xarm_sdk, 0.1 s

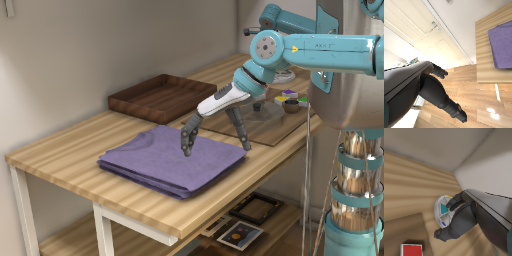R 192 -606 97, -1 0 -100, -4 -100 0, 65, tips 15 7 125, 21 86 126, 4 87 126. L 430 390 233, 0 0 -100, -100 0 0, 96, tips 15 12 123, 21 -106 124, 4 -106 125. Base. Camera 487 1346 698, -1 -91 -40, -100 2 -4
right.set_servo_cartesian([192.3, -605.9, 96.6, 179.8, 0.4, -2.1])
right.set_gripper_position(572)
right.move_thumb(14.7, 6.8, 124.7)
right.move_index(20.7, 86.2, 125.6)
right.move_middle(4.4, 86.6, 125.5)
left.set_servo_cartesian([429.6, 389.8, 233.3, 180.0, 0.0, -90.0])
left.set_gripper_position(850)
left.move_thumb(15.2, 12.0, 123.1)
left.move_index(21.2, -105.7, 124.2)
left.move_middle(4.1, -106.2, 125.3)
base.move(0.0, 0.0, 0.0)

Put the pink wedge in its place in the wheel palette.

right.set_servo_cartesian([199.3, -576.8, 95.6, 179.9, -0.1, 17.4])
right.set_gripper_position(568)
right.move_thumb(14.8, 6.3, 124.7)
right.move_index(20.6, 86.4, 125.6)
right.move_middle(4.4, 86.8, 125.5)
left.set_servo_cartesian([429.7, 389.8, 233.5, 180.0, 0.0, -90.0])
base.move(-0.2, 0.1, 0.0)
